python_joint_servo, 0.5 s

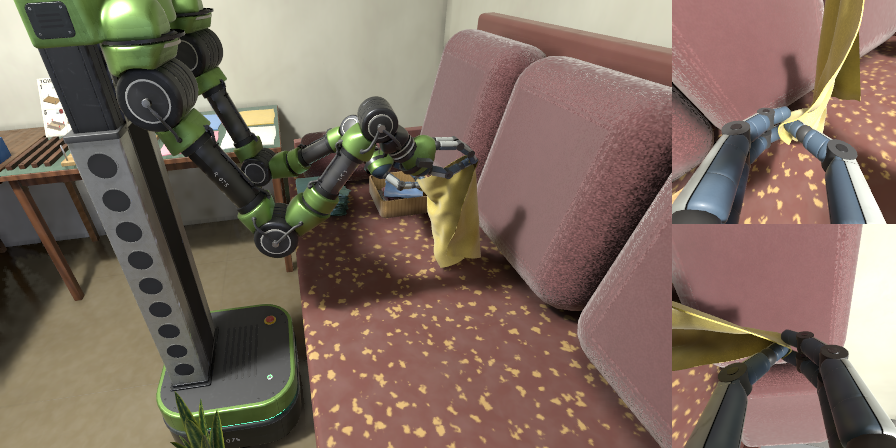R joints 7 24 120 6 -105 -6, 702 -267 1073, 98 3 -19, 19 1 98, 0, tips 0 -4 146, 12 5 148, -12 3 147. L joints -22 16 103 45 -75 45, 652 -105 942, 81 -46 -36, -56 -77 -30, 0, tips 0 8 145, 12 -2 147, -12 -4 147. Torso joints 519. Base. Camera 322 -1043 1454, 9 83 -55, 99 -14 -5
right.servo_j([0.126, 0.413, 2.100, 0.102, -1.837, -0.102])
right.gripper.move(0.000)
right.move_thumb(0.000, -0.004, 0.146)
right.move_index(0.012, 0.005, 0.148)
right.move_middle(-0.012, 0.003, 0.147)
left.servo_j([-0.377, 0.286, 1.795, 0.789, -1.314, 0.787])
left.gripper.move(0.000)
left.move_thumb(0.000, 0.008, 0.145)
left.move_index(0.012, -0.002, 0.147)
left.move_middle(-0.012, -0.004, 0.147)
torso.move(0.519)
base.move(0.000, 0.000, 0.000)

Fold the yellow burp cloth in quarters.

right.servo_j([0.142, 0.428, 2.044, 0.334, -1.873, 0.215])
right.move_thumb(0.000, 0.010, 0.139)
right.move_index(0.012, -0.008, 0.142)
right.move_middle(-0.012, -0.008, 0.142)
left.servo_j([-0.319, 0.368, 1.847, 0.667, -1.551, 0.845])
left.gripper.move(0.001)
left.move_thumb(0.000, -0.018, 0.129)
left.move_index(0.012, 0.019, 0.135)
left.move_middle(-0.012, 0.019, 0.135)
